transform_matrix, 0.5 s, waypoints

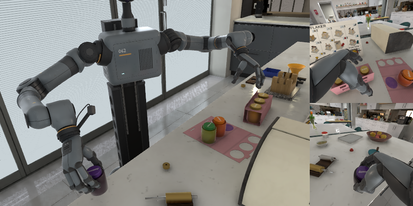R 664 -335 93, 25 46 -85, 88 -48 0, 49, tips 16 13 124, 26 76 124, 6 80 125, -15 74 121. L 464 389 164, 25 -43 -87, -87 -49 0, 90, tips 17 7 124, 28 -100 125, 6 -100 125, -17 -99 121. Base. Camera 1218 -372 587, -82 34 -45, 41 91 -5
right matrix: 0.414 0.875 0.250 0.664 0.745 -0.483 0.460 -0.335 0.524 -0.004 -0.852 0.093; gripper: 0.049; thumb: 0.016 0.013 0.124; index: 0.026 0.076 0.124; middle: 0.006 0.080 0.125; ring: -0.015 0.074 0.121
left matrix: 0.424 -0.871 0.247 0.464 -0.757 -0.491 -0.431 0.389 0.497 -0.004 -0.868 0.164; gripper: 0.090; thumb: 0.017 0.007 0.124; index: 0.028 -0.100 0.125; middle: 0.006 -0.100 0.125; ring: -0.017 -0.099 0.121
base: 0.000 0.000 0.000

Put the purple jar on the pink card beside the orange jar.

right matrix: 0.318 0.927 0.197 0.642 0.790 -0.374 0.486 -0.244 0.524 0.001 -0.851 0.145; gripper: 0.034; thumb: 0.018 0.033 0.121; index: 0.025 0.067 0.123; middle: 0.006 0.071 0.124; ring: -0.015 0.072 0.120
left matrix: 0.424 -0.871 0.248 0.463 -0.756 -0.491 -0.432 0.390 0.498 -0.005 -0.867 0.164; index: 0.028 -0.099 0.125; middle: 0.006 -0.101 0.125; ring: -0.017 -0.100 0.121
